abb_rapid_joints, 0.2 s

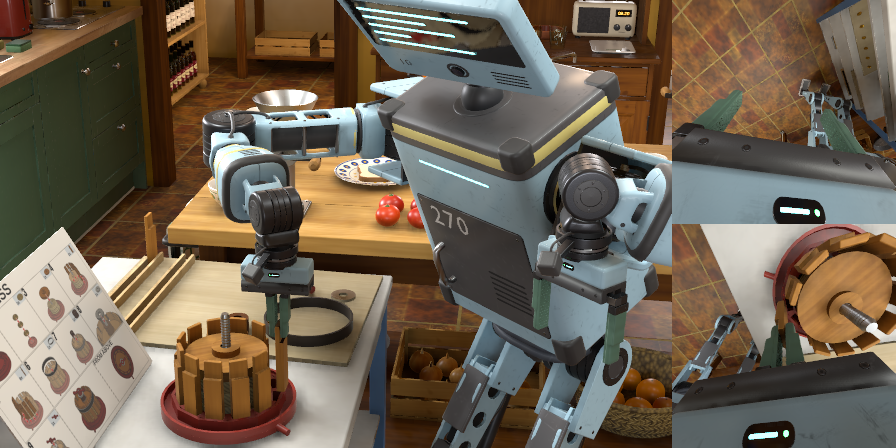R joints 115 27 -96 106 -90 84 35, 454 -81 163, 0 1 -100, 69 -72 -1, 7. L joints 134 90 -85 130 -72 110 -137, 306 411 311, -1 0 -100, 0 -100 0, 110. Torso joints 438. Base. Camera 1270 1205 944, -55 -75 -37, -81 59 0
T_ROB_R: MoveAbsJ [114.6,27.2,-95.8,105.8,-90.0,84.2,34.8], vmax, fine, tool0;
T_ROB_R: g_MoveTo 6.8;
T_ROB_L: MoveAbsJ [134.1,90.4,-84.8,130.3,-72.1,110.1,-136.9], vmax, fine, tool0;
T_ROB_L: g_MoveTo 110.0;
Set_torso [438.3];
Set_base [0.0,0.0,0.0];

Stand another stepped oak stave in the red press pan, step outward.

T_ROB_R: MoveAbsJ [114.3,27.7,-96.0,105.4,-90.3,84.0,33.9], vmax, fine, tool0;
T_ROB_R: g_MoveTo 0.0;
T_ROB_L: MoveAbsJ [134.1,90.3,-84.8,130.3,-72.1,110.1,-136.9], vmax, fine, tool0;
Set_base [0.1,0.1,0.0];
